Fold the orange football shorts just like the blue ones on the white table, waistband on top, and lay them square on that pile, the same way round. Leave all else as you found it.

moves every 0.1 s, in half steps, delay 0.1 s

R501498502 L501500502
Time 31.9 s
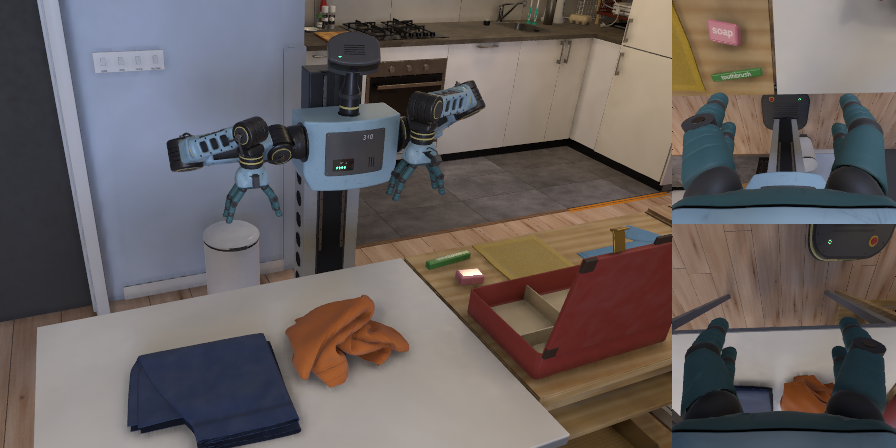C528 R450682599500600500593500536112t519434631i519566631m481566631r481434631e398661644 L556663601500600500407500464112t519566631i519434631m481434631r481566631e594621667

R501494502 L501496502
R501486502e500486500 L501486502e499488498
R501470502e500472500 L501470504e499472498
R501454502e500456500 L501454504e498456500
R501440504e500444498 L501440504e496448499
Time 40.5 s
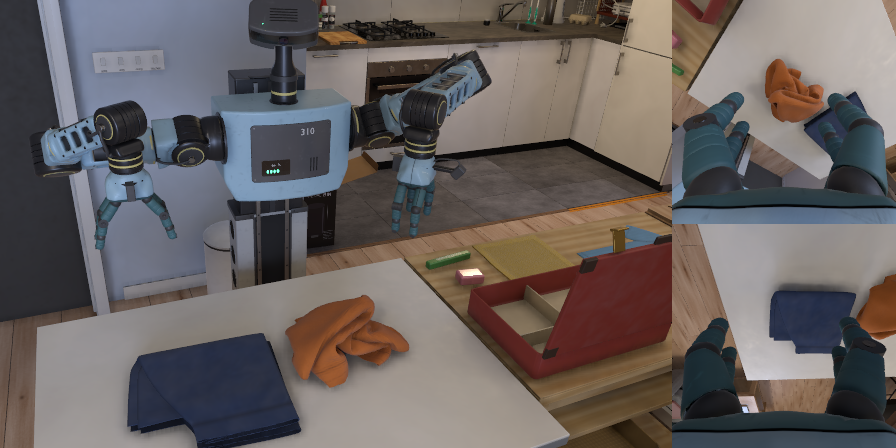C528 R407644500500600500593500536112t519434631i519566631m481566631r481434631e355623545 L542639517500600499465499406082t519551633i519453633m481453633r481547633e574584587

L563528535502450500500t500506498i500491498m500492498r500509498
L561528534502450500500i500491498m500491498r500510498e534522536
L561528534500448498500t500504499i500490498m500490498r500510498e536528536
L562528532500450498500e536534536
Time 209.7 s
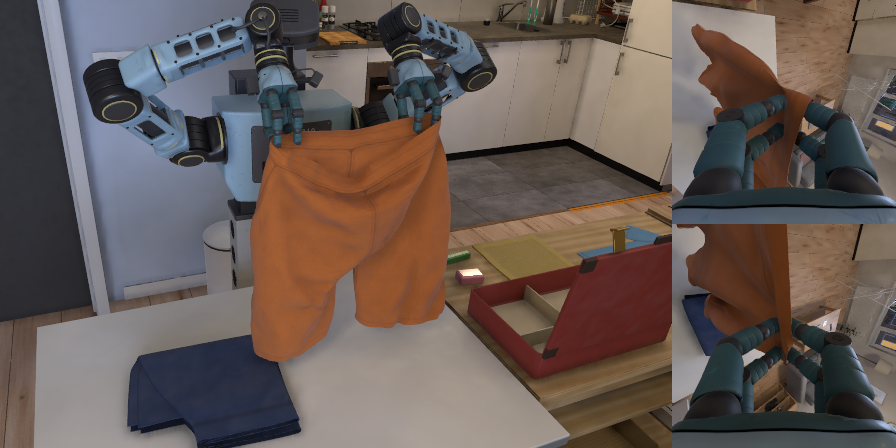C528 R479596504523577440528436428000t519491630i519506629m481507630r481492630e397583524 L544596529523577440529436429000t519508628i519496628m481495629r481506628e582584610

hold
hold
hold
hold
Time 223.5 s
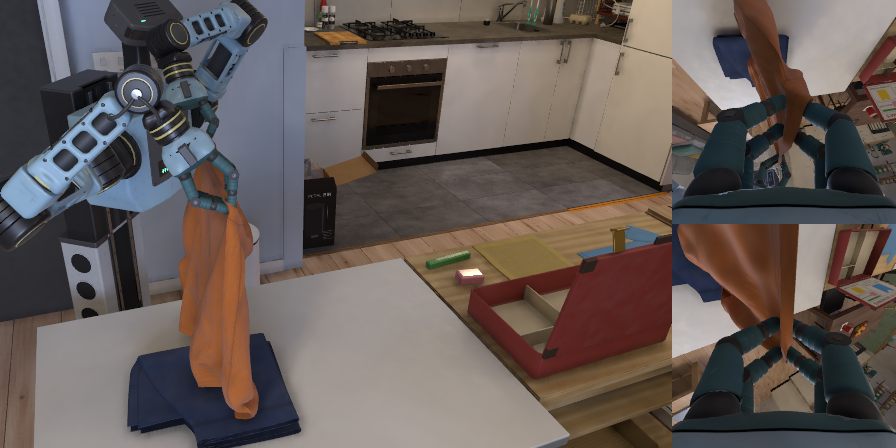C528 R457613475554584503579448532000t520491630i519506629m481506629r481492630e371618466 L434615540532587463591482536000t519508628i519496628m481495629r481506629e444568633

R565562527502500507500 L567558528508498502500
R569562528502500507500 L571560529508498502500
R573562529 L575560530510498502500
R575564530501498504500 L575560530
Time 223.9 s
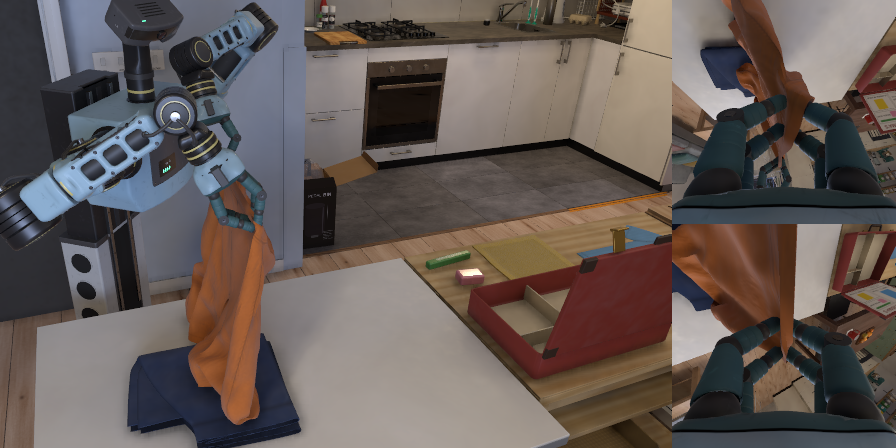C528 R468624479551586504581451531000t520491630i519506629m481506629r481492630e376617465 L444624544531589467591481536000t519508628i519496628m481495629r481506629e450572636

R573564529503498505500 L575562530508500502500
R571564529503498505500e550490505 L571562529508500502500
R567564528503500505500e554496506 L567562528510498502500
R560564524501500504500e550496507 L561564526510498502500
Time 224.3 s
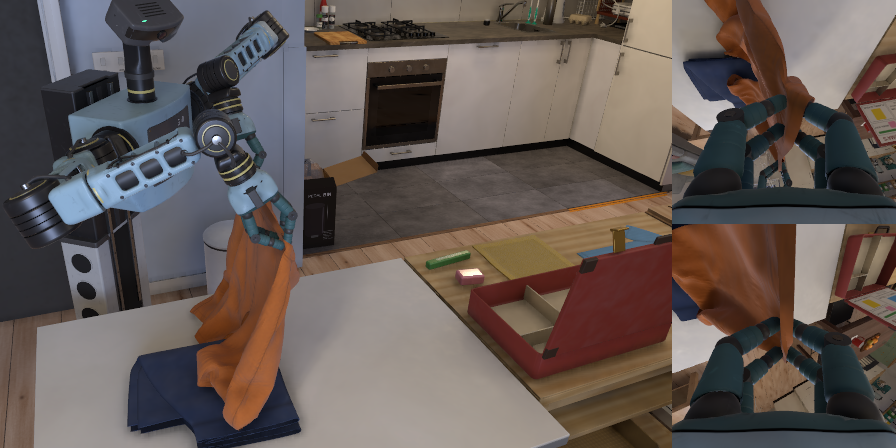C528 R480634483548588506583453531000t520491630i519506629m481506629r481492630e385616465 L457635548530591471592481536000t519508628i519496628m481495629r481506629e456577639

R555566520500500506500 L554564522508498502500
R547568518501500504500 L546566520508498502500
R541570517501500504500 L543568519510500502500
R537570516501500504500 L539570518509500504500
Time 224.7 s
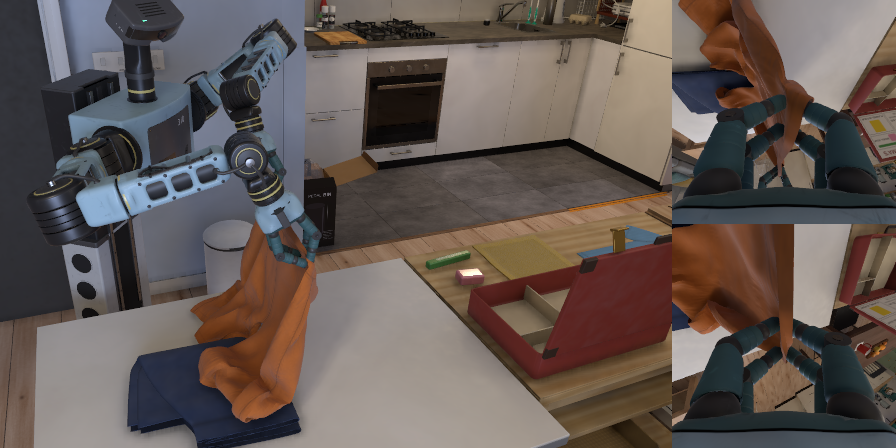C528 R490645486544589507584456531000t520491630i519506629m481506629r481492630e393616467 L466645552529593475592481536000t519508628i519496628m481495629r481506629e461582641

R535570515 L535570515509500504500
R535572515499500504500 L533572515510498502500
R533572515499500504500 L533574515510498502500
R531574514499500506500 L531574514510498502500
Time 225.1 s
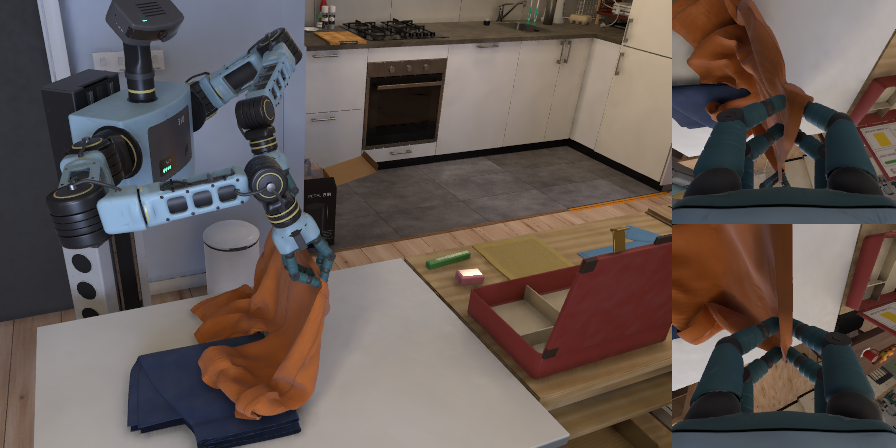C528 R496657489542590507585458531000t520491630i519506629m481506629r481492630e398618468 L473657554526594480592482535000t519508628i519496628m481495629r481506629e464587639

R529574514 L529576514510498502500
R528576513499498504500e536514513 L528578513510500502500
R526578513499498504500 L526578511510500502500
R522578510499500504500 L524578510510500502500
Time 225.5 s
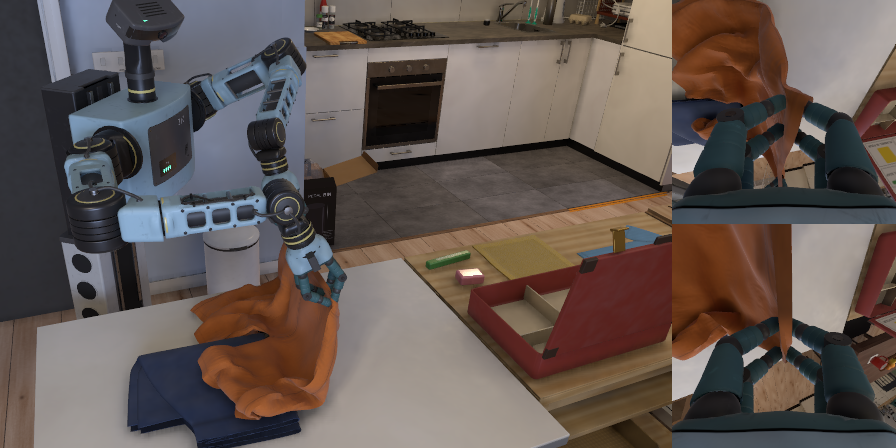C528 R501670491539592507586461531000t520491630i519506629m481506629r481492630e404621470 L478670556525596486592481534000t519508628i519496628m481495629r481506629e467593637

R520574509499500504500 L520576509507498504500
R514554508 L514556510506498501500
R507530506500500502500
L501510504
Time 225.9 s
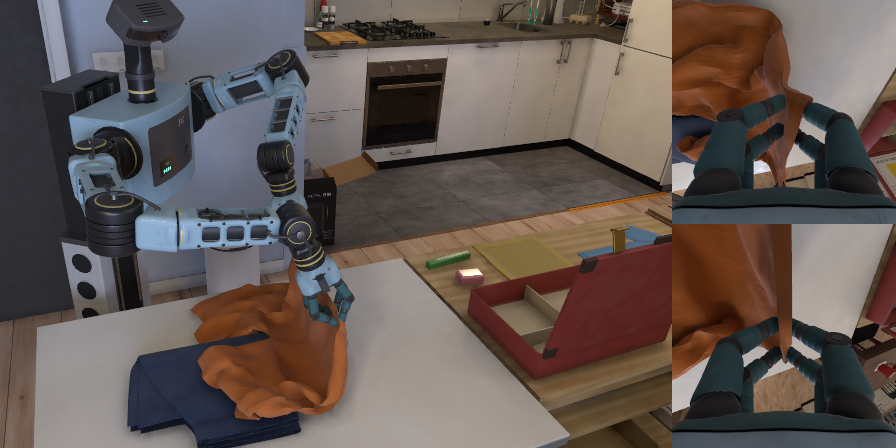C528 R505682492537593507587463532000t520491630i519506629m481506629r481492630e409624472 L482682557523597491592482534000t519508628i519496628m481495629r481506629e469599634

L497500503500500500500
hold
hold
L500500502
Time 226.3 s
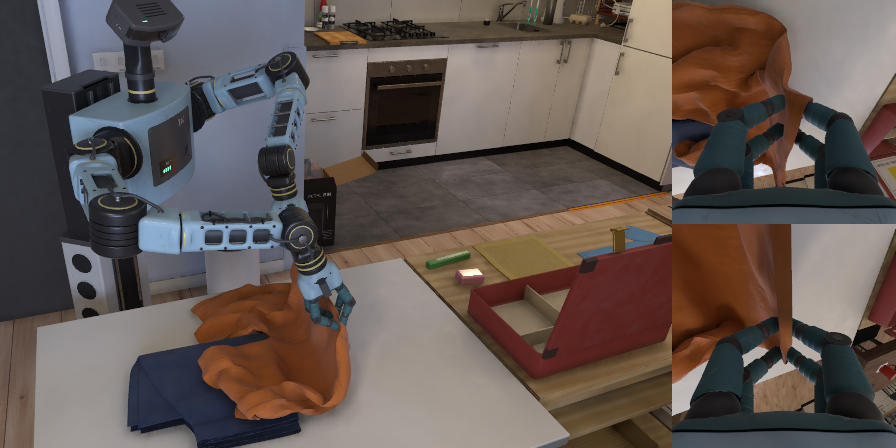C528 R505683492537593507587463531000t520491630i519506629m481506629r481492630e410624472 L482683558523597491592481534000t519508628i519496628m481495629r481506629e469600633

hold
R499496504
R499496506
hold
R499498504
hold
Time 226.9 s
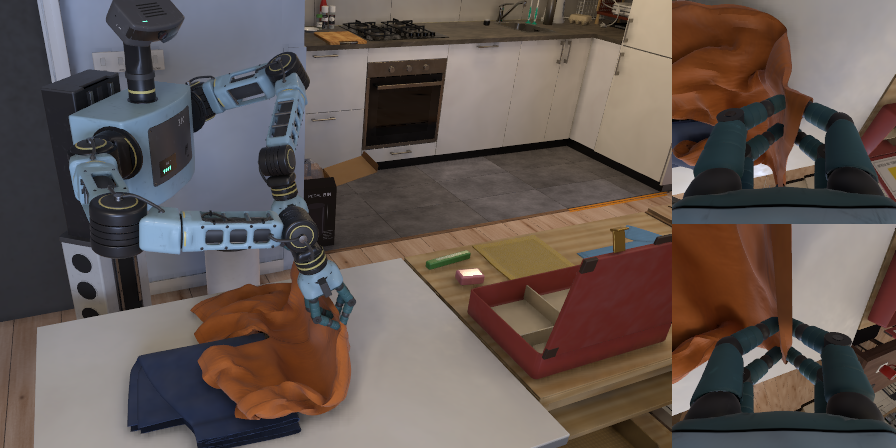C528 R505683492537593507587463531000t520491630i519506629m481506629r481492630e410624472 L482683558523597491592481534000t519508628i519496628m481495629r481506629e469600633

hold
B503502500
B510507500
B521514499
B531521499
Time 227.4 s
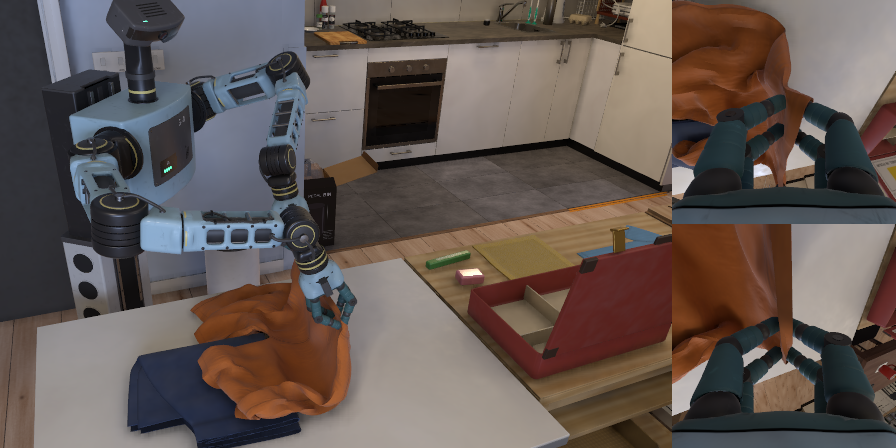C528 R507683493537593507587463531000t520491630i519506629m481506629r481492630e412624473 L483683558523597491592481534000t519508628i519496628m481495629r481506629e472600634

B540526498
B545530498
B548532498
B548532498
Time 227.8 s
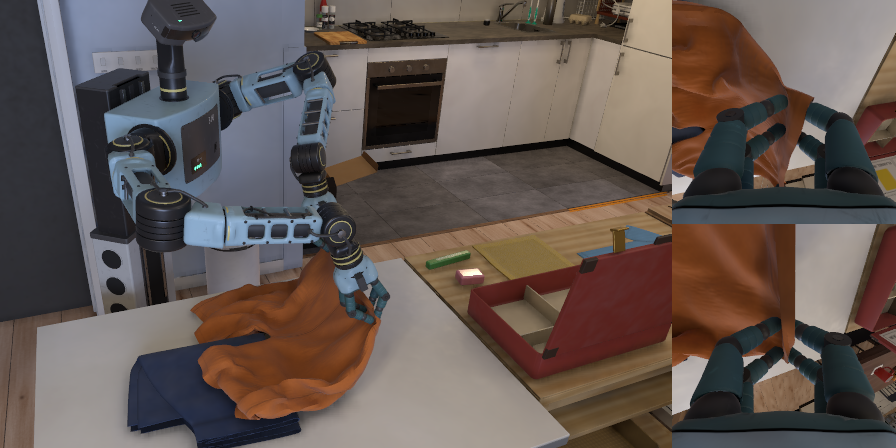C528 R526683499537593507588463531000t520491630i519506629m481506629r481492630e431624480 L503684564523597491592482534000t519508628i519496628m481495629r481506629e490600640

B546530498
B540527499
B532522499
B523515499
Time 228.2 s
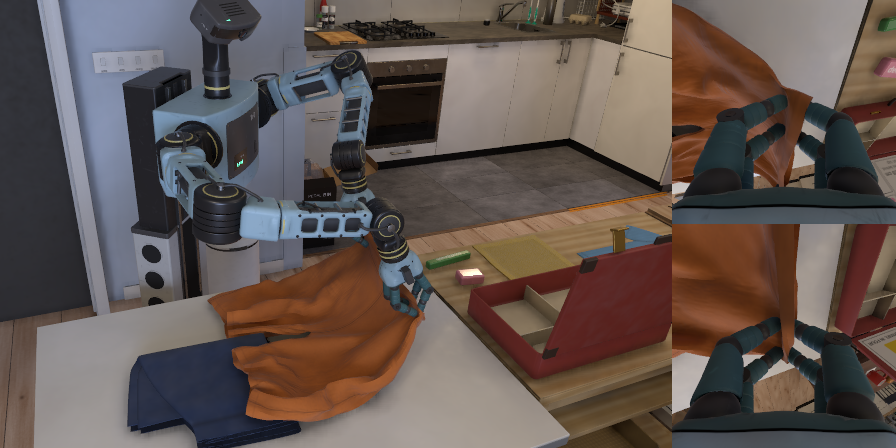C528 R548683506537593507588463531000t520491630i519506629m481506629r481492630e452624487 L525684572522597491593482533000t519508628i519496628m481495629r481506629e513600647

B513508499
hold
hold
hold
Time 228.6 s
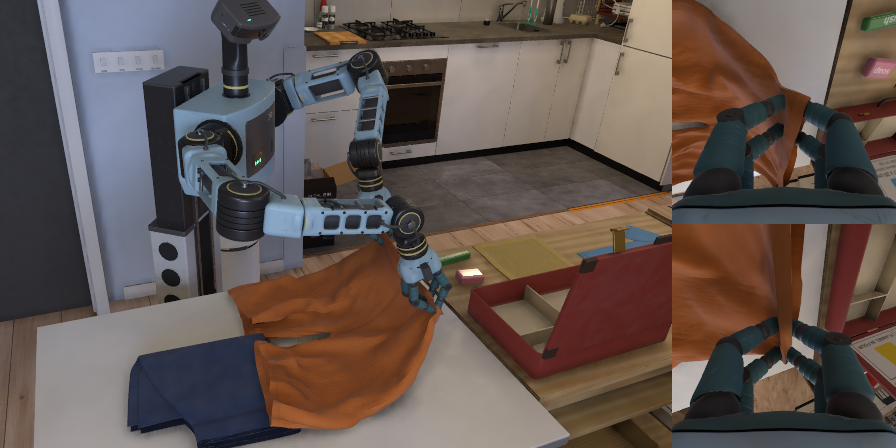C528 R555683509537593506588463530000t520491630i519506629m481506629r481492630e459624489 L532683574522597491593482533000t519508628i519496628m481495629r481506629e520599650

hold
hold
hold
hold
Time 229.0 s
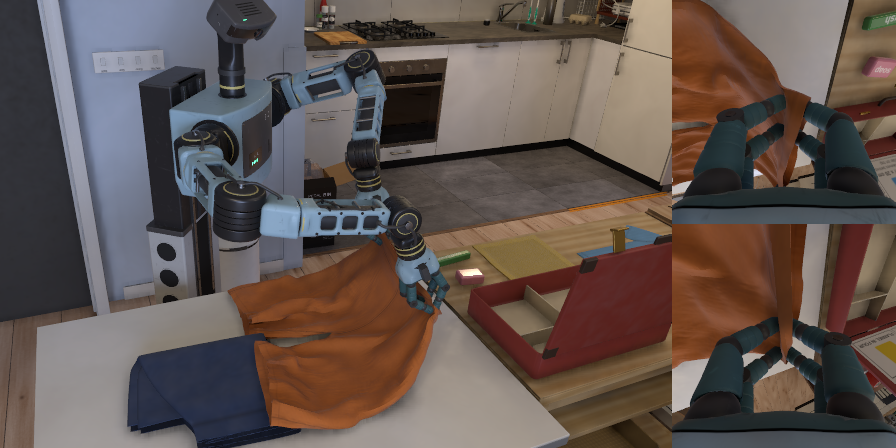C528 R554683508537593507588463530000t520491630i519506629m481506629r481492630e459624490 L532683574523597491593481533000t519508628i519496628m481495629r481506629e520600649

hold
hold
hold
hold
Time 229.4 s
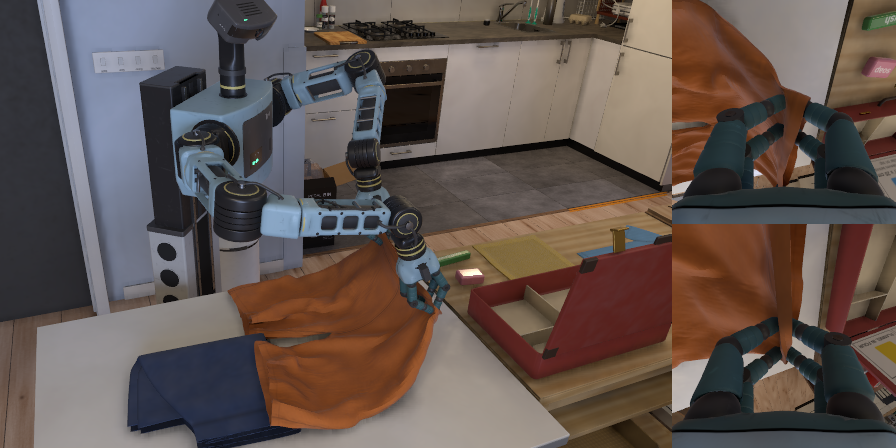C528 R554683508537593507588463530000t520491630i519506629m481506629r481492630e459624490 L532683574523597491593481533000t519508628i519496628m481495629r481506629e520600649

R505520505499500498500 L505520505
R510538509497498495500 L510542509502498500500
R516554510497498495500 L514558510
R520558511496498493500 L518562511504498501500
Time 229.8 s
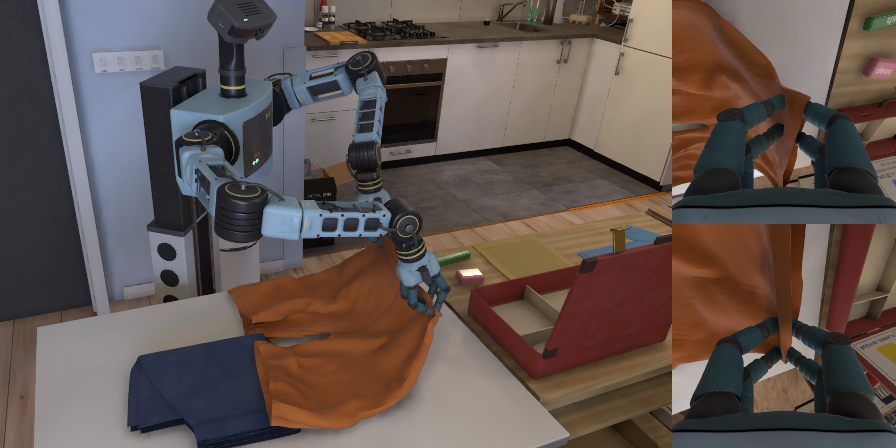C528 R555686509538592506587462531000t520491630i519506629m481506629r481492630e459625490 L532686574523597491593481533000t519508628i519496628m481495629r481506629e520601649

R522558512496498493500 L518562511
R520556511496498493500 L517558513502496500500
R520552511496498493500 L517556513502496500500
R520550511496498493500 L519552513502496500500
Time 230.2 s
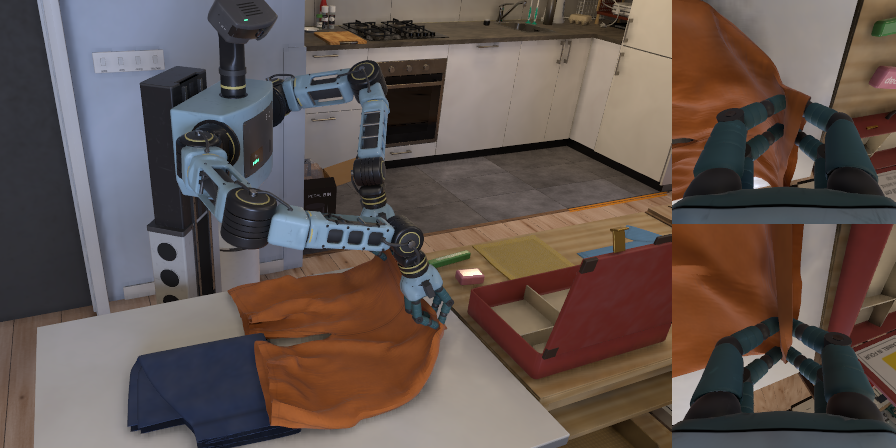C528 R559695510541591505586460532000t520491630i519506629m481506629r481492630e462629492 L536696575522597493592482534000t519508628i519496628m481495629r481506629e522607647

R520546511496498493500 L520548511502498500500
R522542512496498491500 L520546511504498501500
R522538512 L520540511
R522534512496498493500 L520536511502498500500
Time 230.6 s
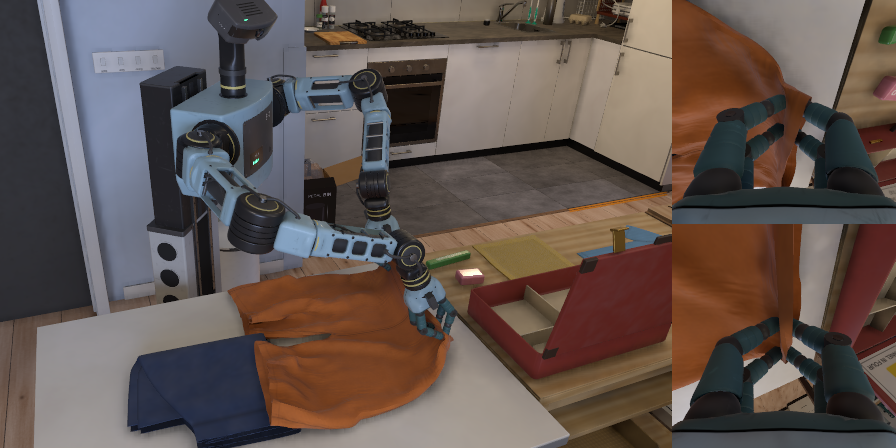C528 R562703511544590503584458534000t520491630i519506629m481506629r481492630e466633494 L539704577521598495592482535000t519508628i519496628m481495629r481506629e523612646

R522530512e526512521 L522532512502498500500
R522528512497500495500 L521530514502498500500
R524526512497500495500 L521528514
R522524512 L524526512
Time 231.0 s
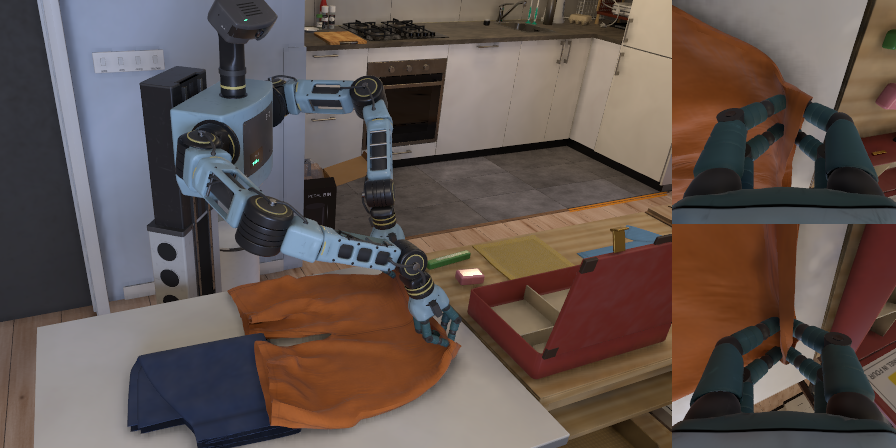C528 R566709513547588503582456535000t520491630i519506629m481506629r481492630e469635497 L542710579521598497592482536000t519508628i519496628m481495629r481506629e523616645

R524522512497500497500 L524524512502500499500
R523522514 L524524512
R524520512497502497500 L524522512
R524518512 L526520513502500500500
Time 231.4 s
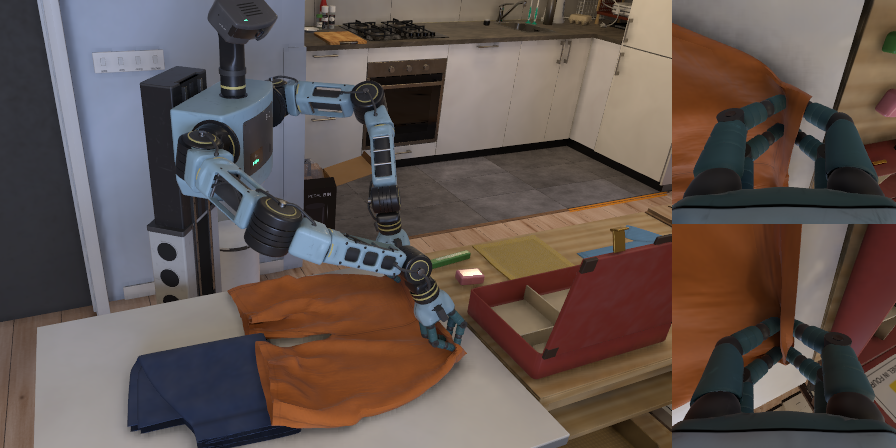C528 R570713515548588501582455536000t520491630i519506629m481506629r481492630e473638501 L546715580521598498592481536000t519508628i519496628m481495629r481506629e524620645

R526516513 L526516513502498500500
R526514513497500497500 L528514513
R526510513 L528510513502500499500
R524506512497500495500 L525508515502500499500
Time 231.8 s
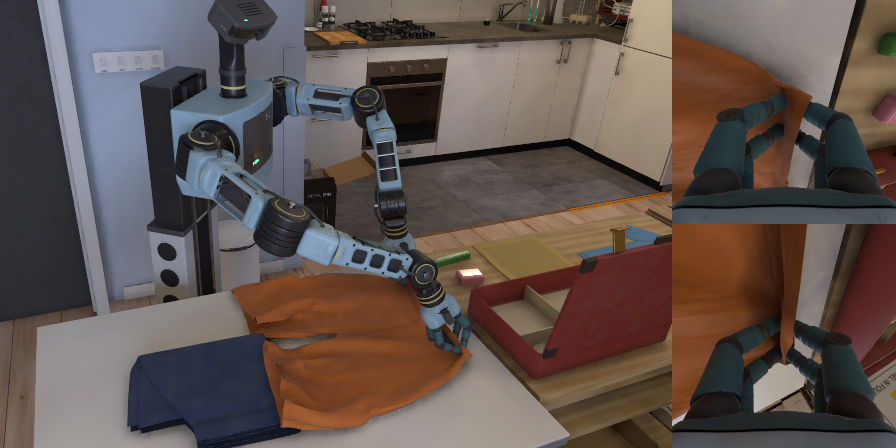C528 R575716516549587500581454536000t520491630i519506629m481506629r481492630e477640505 L551718582520598499591481536000t519508628i519496628m481495629r481506629e524623645

R516502508 L518504511
R509500506
hold
hold
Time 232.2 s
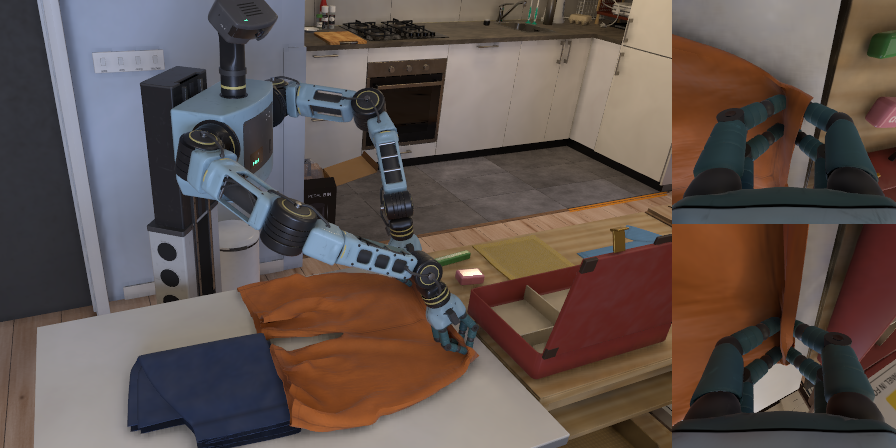C528 R578717518550586499581453536000t520491630i519506629m481506629r481492630e479642508 L554719583521598500591480536000t519508628i519496628m481495629r481506629e524624646

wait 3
R498498501 L499500504
L499500506
hold
hold
L499498504
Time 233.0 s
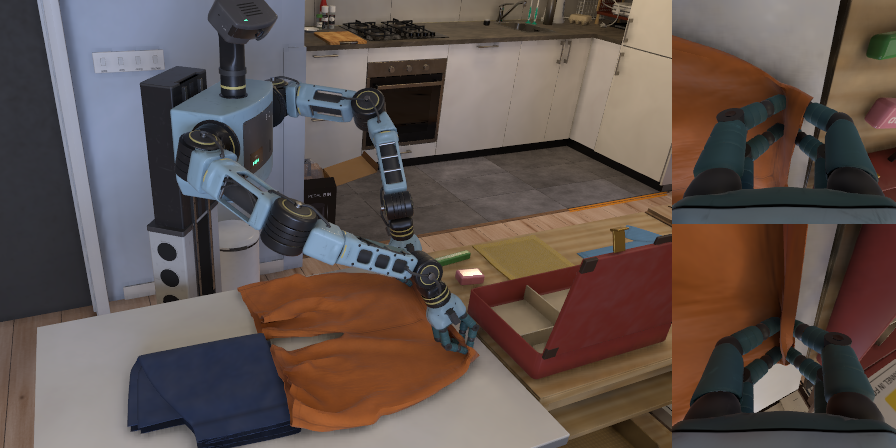C528 R578717518551586499581453536000t520491630i519506629m481506629r481492630e479642508 L554719584521598500591480536000t519508628i519496628m481495629r481506629e524624646

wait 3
R500500502t499523486i500468476m500468476r500535475 L500500502t500482490i500527481m500529479r500472480
Rt499512494i500483490m500483490r500520489 Lt500484491i500524484m500526482r500474483
R500500502t499500500i500501500m500501500r500501499 L501502502t500488495i500517490m500519489r500481489
R501500502t499494502i500510502m500509502r500493501 L503502505t499500500i500501499m500503498r500497498
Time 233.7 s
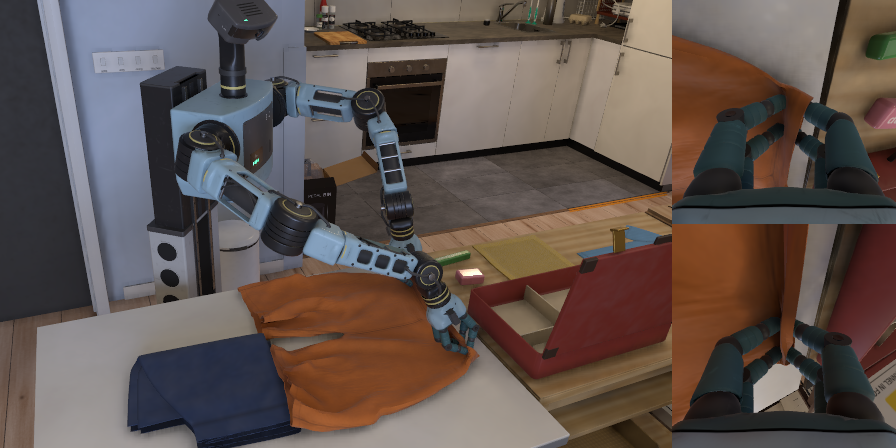C528 R578718518551586499581453536000t519491630i519506629m481507630r481492630e479642509 L555719584521598500591480536000t519508628i519496628m481495629r481506629e524624646

R501500502t499492502i500511502m500510502r500491501 L505502505t500508503i500489503m500491502r500509502
R503500503t499491501i500512502m500512501r500490501 L505502505t500511502i500485503m500487502r500512502
R503498505i500507500m500507500 L505500503t500512502i500484503m500485502r500513502
R503498505t500496500i500505500m500505500r500495500 L505500503t500507500i500490501m500490501r500509501
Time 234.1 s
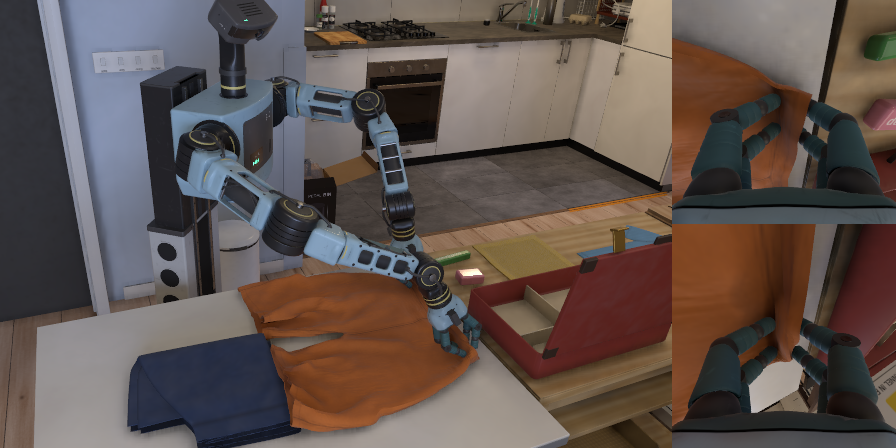C528 R579718518551586499581453536018t518483631i519517631m481517631r481483631e480642509 L556720584521598500591480536014t519516631i519486630m481486630r481514630e524625646

R503498505t500497500i500503500 L508498502t500504500i500494500m500494500r500506500
R505498505m500502500r500498500 L510498502t500502500i500497500m500497500r500503500
R506498508 L512498503
R508496508t500498500i500501500r500499500 L514498503
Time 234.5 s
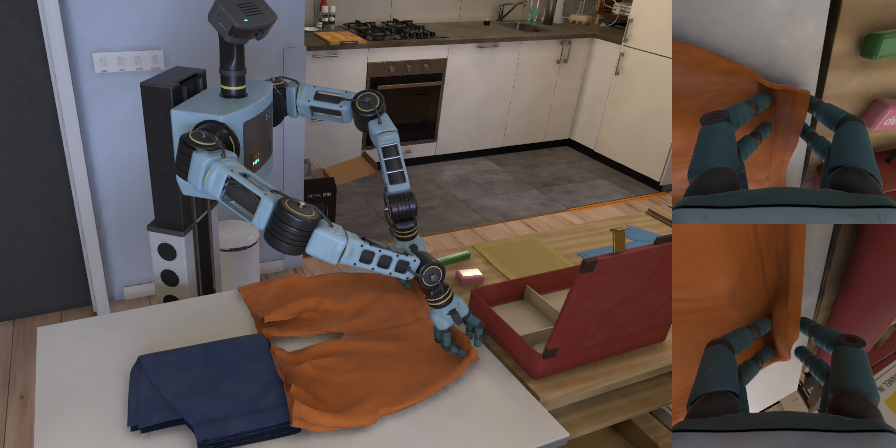C528 R580718518551586499581453536025t518479631i519520631m481520631r481480631e481643510 L557720584521598500591480536027t519522631i519478631m481478631r481522631e524625646

R512494509i500501500m500501500 L517498504
R513492512t501498500i500501500m500501500r500499500 L519498505i500499500r500501500
R512492511i500501500 L521498505
R510490511t501498500i500502500m500502500r500498500 L521496507t500501500m500499500
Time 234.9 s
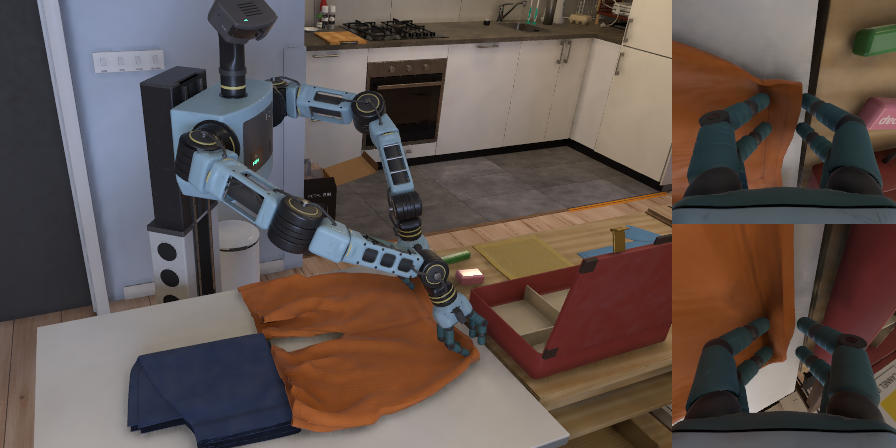C528 R582718519550586499581453536028t519477631i519521631m481521631r481479631e482643513 L560720585521598500591480536029t519522631i519477631m481478631r481522631e524626646

R504484509t500499500 L517496506
R499480506t500499500i500503500m500503500r500497500 L513494505t500502500i500499500m500498500r500502500
R495474505m500502500 L507488504i500499500
R491468504t500498500i500503500m500503500r500498500 L503480503t500502500i500498500m500497500r500503500
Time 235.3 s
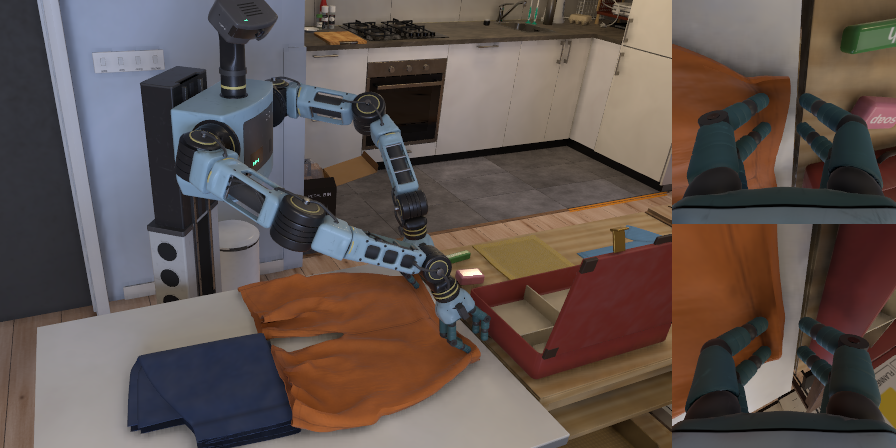C528 R583715521551586499581453536031t519476631i519524631m481524631r481476631e483642514 L563719585521598500591480536031t519524631i519476631m481477631r481523631e524627646

R490462506 L501468504t500502500i500498500
R489456503t500497500i500503500m500503500r500498500e494472482 L499458504t500503500i500497500m500497500r500503500
R487452503500500502500i500502500m500502500 L499448504t500502500r500502500
R485450502t500498500i500502500m500502500r500497500 L499442504t500502500i500497500m500497500r500502500
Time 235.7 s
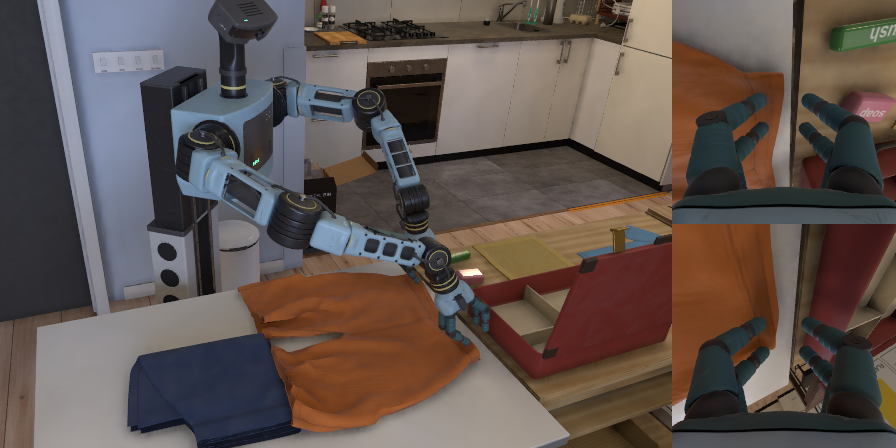C528 R582710521551586499580453536037t519474631i519526631m481526631r481474631e482639510 L564714586521598500591480536036t519526631i519474631m481474631r481526631e524624647

R485450502 L499438506m500498500r500502500
R485450502t500498500i500503500m500503500r500497500 L497440505t500503500i500497500m500497500r500503500e499464510
R483452504501500504500 L497442505500502502500t500502500m500498500e499466510
R481452503501500511500t500497500i500503500m500503500r500497500 L495444505501504504500t500503500i500497500m500497500r500503500
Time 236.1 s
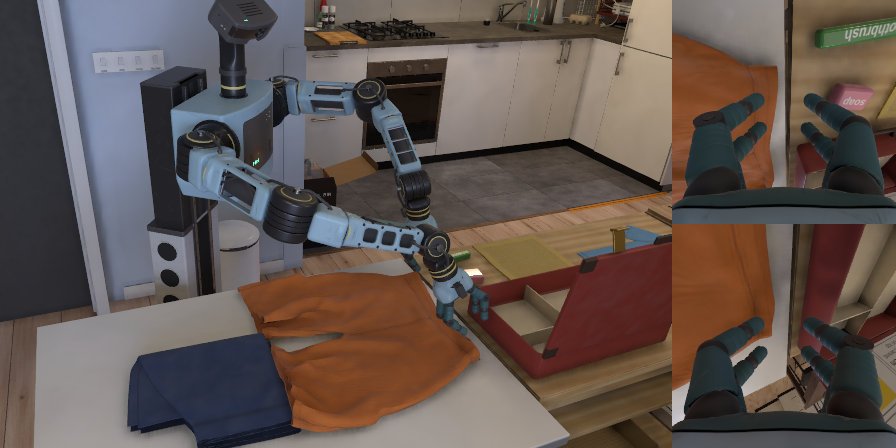C528 R580702521550587499581454536041t519472631i519528631m481528631r481472631e480634507 L564705586521598500591480536041t519529631i519471631m481471631r481529631e525619650

R477452502500500515500 L490446506500504506500
R472452503500500516500t500497500i500503500m500503500r500497500 L486446505500506506500t500503500i500497500m500497500r500503500
R467452502500500516500 L483446504500506508500
R461450498502500517500t500497500i500503500m500503500r500497500 L481446503500506506500t500503500i500497500m500497500r500503500
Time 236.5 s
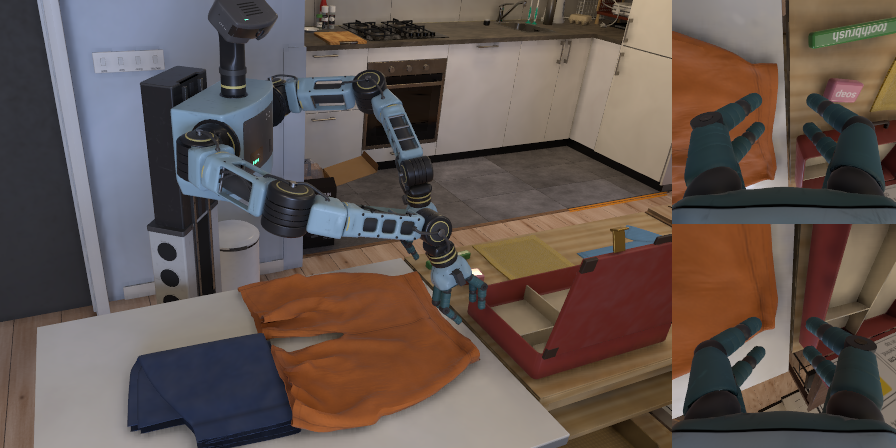C528 R576694521543590499584460536046t519469631i519531631m481531631r481469631e479630505 L562696587518598500593483533046t519531631i519469631m481469631r481531631e525613652

R455452499501500519500 L475446502500506506500
R452450496501500519500t500497500i500503500m500503500r500497500 L472448503500506506500t500503500i500497500m500497500r500503500
R447450497499500518500 L467448502500506508500t500502500
R443448496500500516500t500497500i500503500m500503500r500497500 L464446503502506509500t500502500i500497500m500497500r500503500
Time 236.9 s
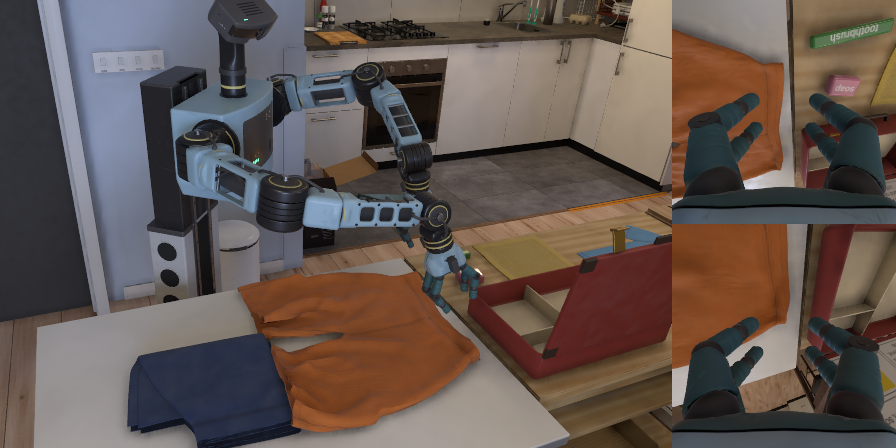C528 R569687520535594500588468536051t519466631i519534631m481534631r481467631e476626502 L559688587515599499594486530052t519534631i519466631m481466631r481534631e524609655

R437448494500500516500 L460446502502506509500
R434448493501500519500t500497500i500503500m500503500r500497500 L456444501t500503500i500497500m500497500r500503500
R427448494501500519500e469470477 L452446500500506506500
R425448493501500519500t500498500i500503500m500503500r500497500 L451446500500506506500t500503500i500497500m500497500r500503500
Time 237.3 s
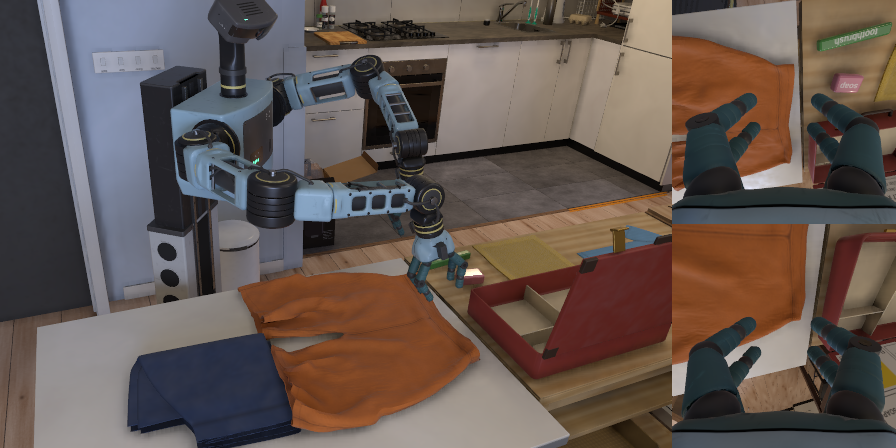C528 R559679519526597500590476536057t519463631i519536631m481536631r481464631e472622498 L552679587511599500596490527057t519537631i519464631m481464631r481536631e523605657

R421446492501500519500 L448446501500506508500
R418446491501500519500t500497500i500503500m500503500r500497500 L444446500500506508500t500503500i500497500m500497500r500503500
R414446490499500518500 L440444499500506508500t500502500
R410444489499500518500t500497500i500503500m500503500r500497500 L438444501502506509500t500503500i500497500m500497500r500503500
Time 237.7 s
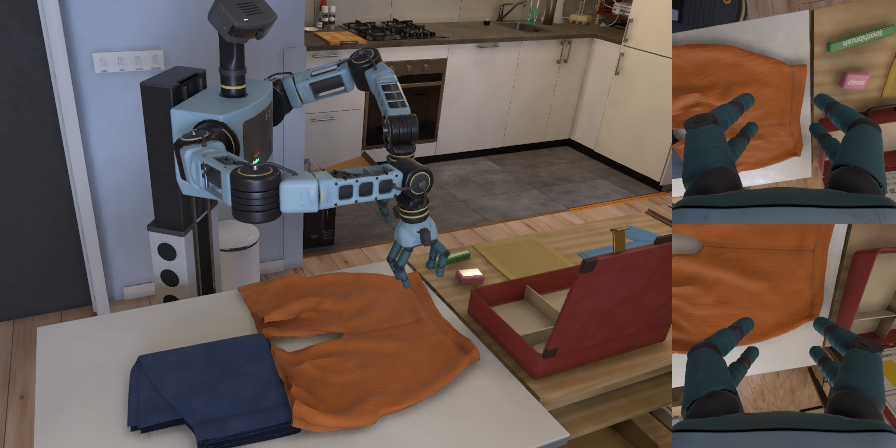C528 R547670517517599500592484536062t519461631i519539631m481539631r481461631e466618494 L544670586507600499597493524062t519539631i519461631m481461631r481539631e522600659

R408444489499500518500 L436444500
R404442488501500519500t500498500i500503500m500503500r500497500 L432444499502504507500t500503500i500497500m500497500r500503500
R402442487501500519500 L432444499500506506500t500502500
R404444490501502519500e453482484 L432446499500506508500
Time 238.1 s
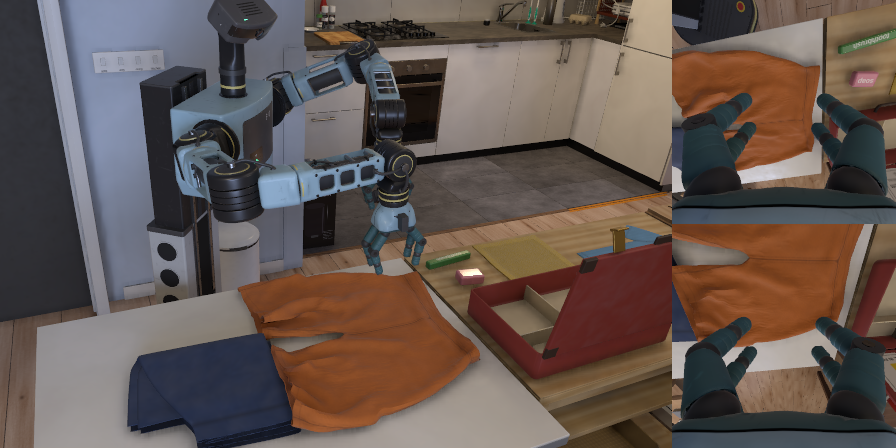C528 R534663515509600500593492536066t519459631i519541631m481541631r481459631e457615489 L535663586504600500598496522067t519542631i519459631m481459631r481541631e520595661

R430458492 L450462502
R459476498
L489492503
hold
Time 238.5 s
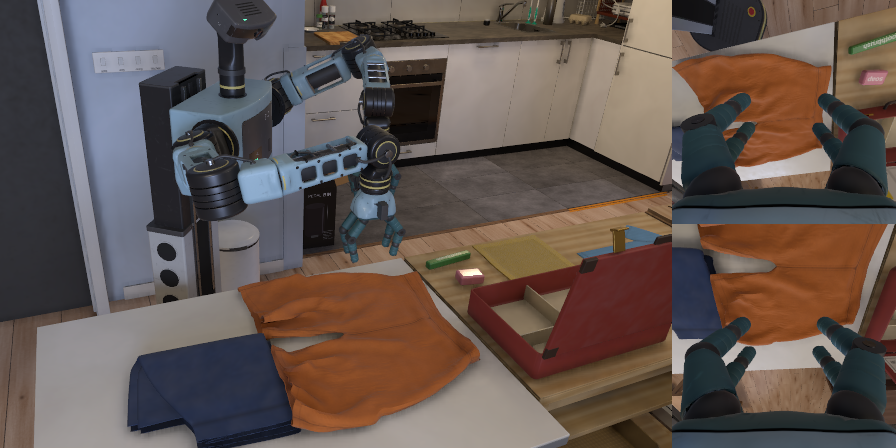C528 R521655513501600500593499536068t519458631i519542631m481542631r481458631e450613487 L526656585501600500598499519069t519543631i519458631m481458631r481542631e518592661

hold
hold
hold
hold
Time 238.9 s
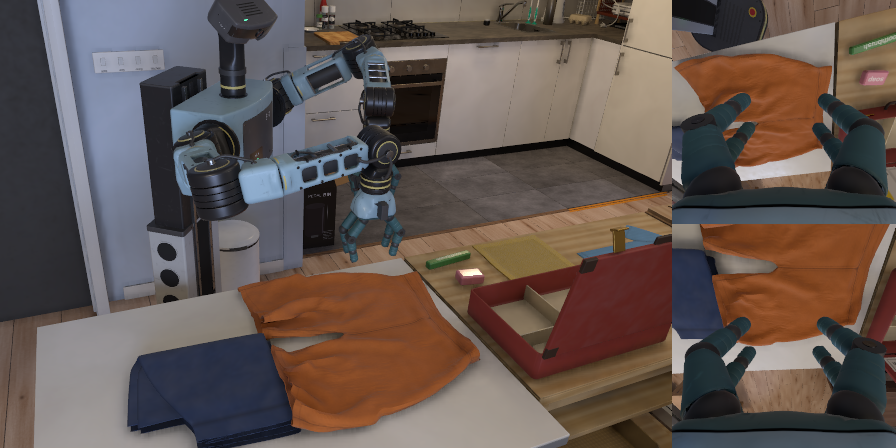C528 R521655513500600500593500536068t519458631i519542631m481542631r481458631e450613487 L526656585500600500598500519069t519543631i519458631m481458631r481542631e518592661

R497498503
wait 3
B500501498
R498500501 B499503491
B499507481
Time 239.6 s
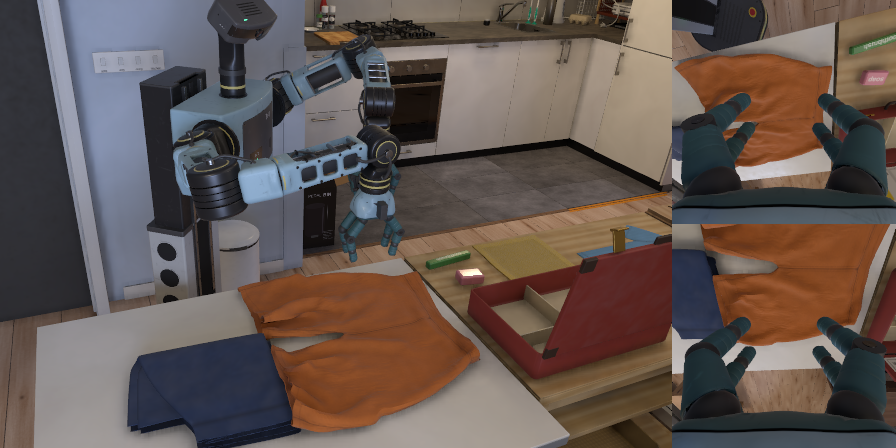C528 R521655513500600500594500535068t519458631i519542631m481542631r481458631e450613487 L526656585500600500598500519069t519543631i519458631m481458631r481542631e518592661

B498512470
B498516461
B497519452
B497521444
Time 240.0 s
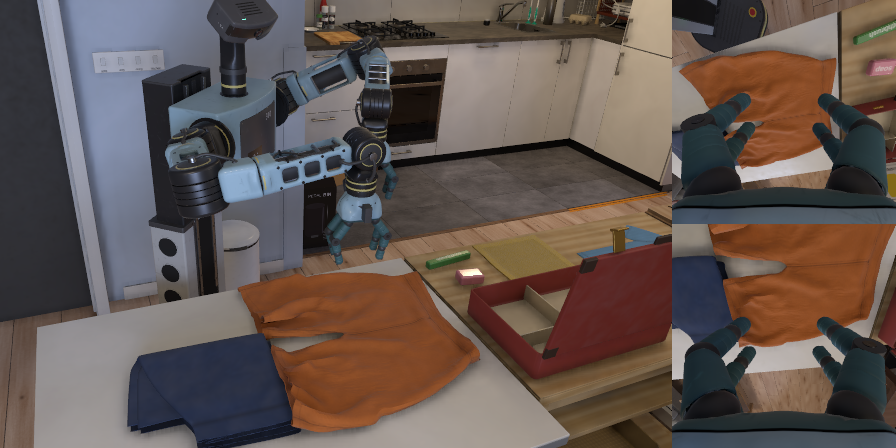C528 R513656510500600500596500527068t519458631i519542631m481542631r481458631e440613490 L524656581500600500599500511069t519543631i519458631m481458631r481542631e523592658

B497524437
R498498501 B497527431
B496529427
B496530423
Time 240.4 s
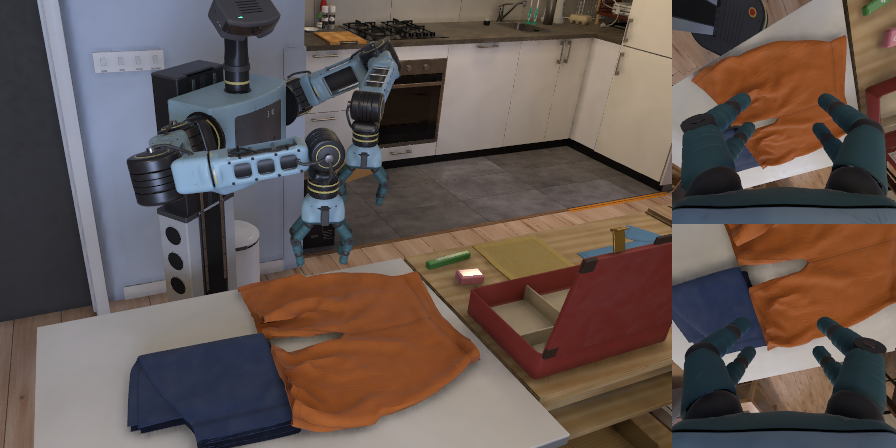C528 R497656506500600500599500512068t519458631i519542631m481542631r481458631e418613500 L519656575500600500600500495069t519543631i519458631m481458631r481542631e531592650

B496531421
B497531420
B497530421
B497530423
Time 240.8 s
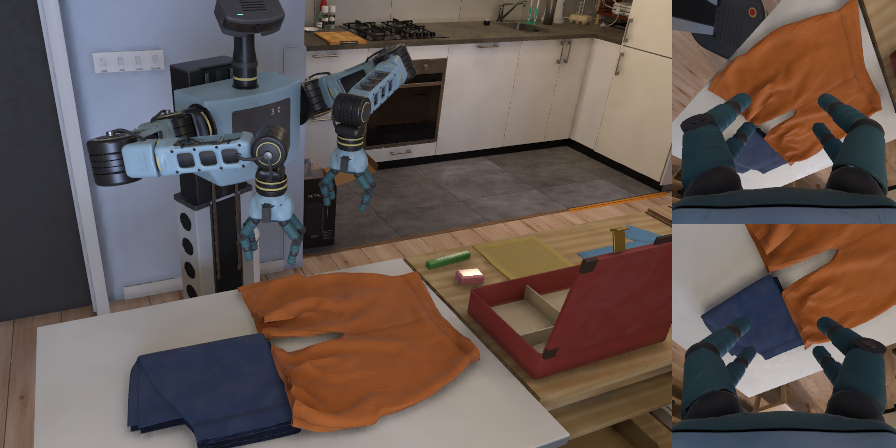C528 R469655507501600500599499485068t519458631i519542631m481542631r481458631e394613518 L509656567500600500595500469069t519543631i519458631m481458631r481542631e540592637

B496529426
B497527430
B497525436
B497522443
